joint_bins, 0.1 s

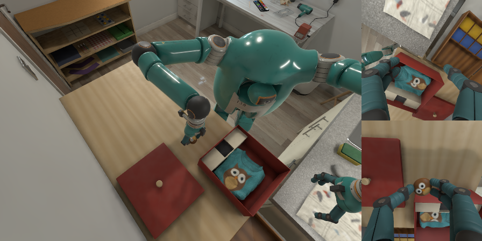R joints 96 77 -74 114 -76 90 89, 403 -244 146, -1 -1 -100, -86 50 0, 31, tips 0 -24 145, 12 24 146, -12 24 147. L joints 117 55 -97 74 -63 90 32, 535 198 213, -1 1 -100, 99 -13 -1, 91, tips 0 55 145, 12 -53 147, -12 -53 147. Torso joints 485. Base. Camera 692 -230 799, -48 -11 -87, -24 97 1

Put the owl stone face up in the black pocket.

130 120 128 128 127 128 138 32 128 128 128 128 128 128 128 128 128 128 128 128 128 128 128 128 183 128 128 128 128 128 128 128 128 128 128 128 128 128
